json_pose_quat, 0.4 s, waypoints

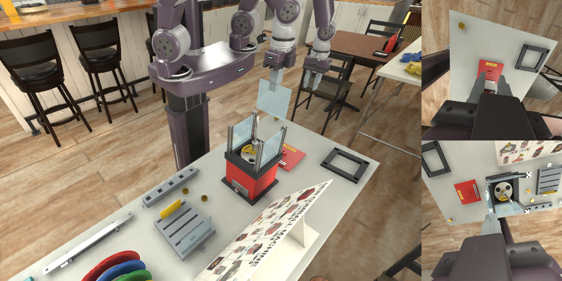R 366 -9 433, 0 0 -100, -1 -100 0, 2. L 354 313 320, 0 0 -100, 100 5 0, 30. Base. Camera 721 -618 772, -57 51 -64, 68 73 -2
{"right": {"position": [0.366, -0.009, 0.433], "rotation": [0.001, 1.000, -0.007, 0.000], "gripper": 0.002}, "left": {"position": [0.354, 0.313, 0.320], "rotation": [0.000, 0.691, 0.723, 0.001], "gripper": 0.030}, "base": [0.000, 0.000, 0.000]}

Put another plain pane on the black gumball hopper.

{"right": {"position": [0.364, -0.009, 0.338], "gripper": 0.000}, "left": {"rotation": [0.000, 0.691, 0.723, 0.002]}}
